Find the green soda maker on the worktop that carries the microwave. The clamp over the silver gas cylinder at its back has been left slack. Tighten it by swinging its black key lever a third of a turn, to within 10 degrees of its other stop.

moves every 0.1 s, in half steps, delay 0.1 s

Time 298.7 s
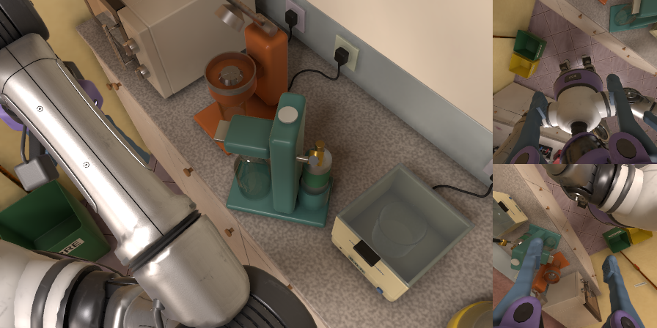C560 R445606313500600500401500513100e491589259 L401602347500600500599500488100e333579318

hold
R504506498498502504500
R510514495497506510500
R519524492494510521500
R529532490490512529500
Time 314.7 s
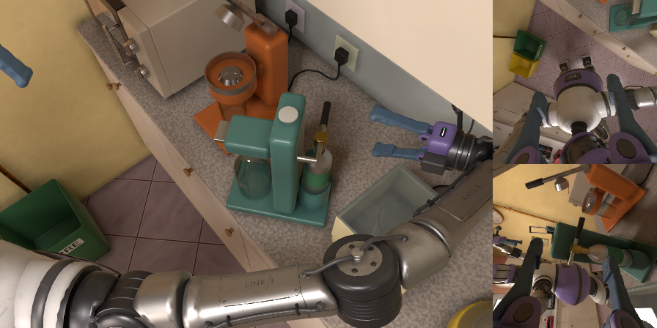C560 R544660353414520547520598496100e526641282 L401602347500600500599500488100e333579318

hold
hold
hold
hold
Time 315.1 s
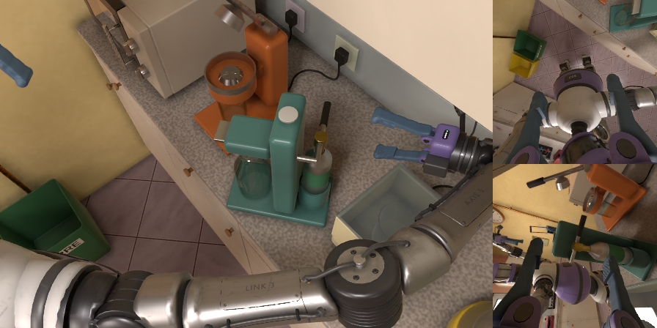C560 R544659353414520546520598496100e526641282 L401602347500600500599500488100e333579318

R500500500
hold
hold
hold
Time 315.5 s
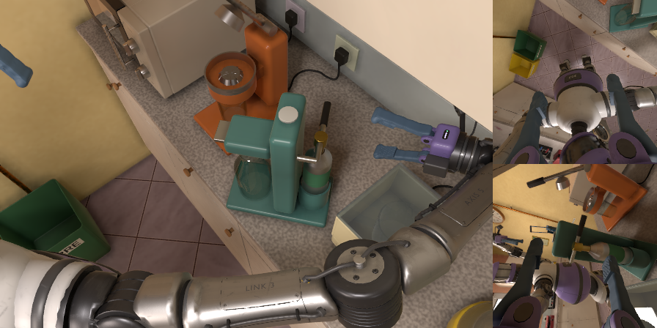C560 R544659353414520546520598496100e526641282 L401602347500600500599500488100e333579318

hold
hold
hold
hold
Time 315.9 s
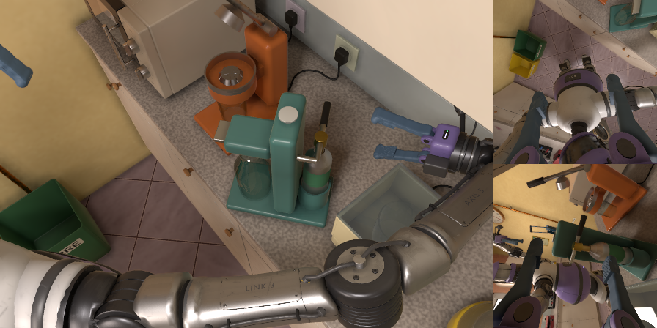C560 R544659353414520546520598496100e526641282 L401602347500600500599500488100e333579318

done
